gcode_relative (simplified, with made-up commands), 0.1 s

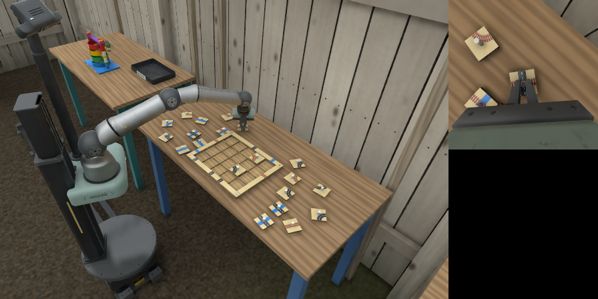R 778 149 811, 12 33 -94, 94 -35 0, 10. Base. Camera 285 -1169 1809, 22 74 -64, 96 -28 0

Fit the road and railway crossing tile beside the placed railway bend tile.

G91 G1 X0.0 Y0.1 Z3.1 A0.0 B0.0 C0.0 S0.2
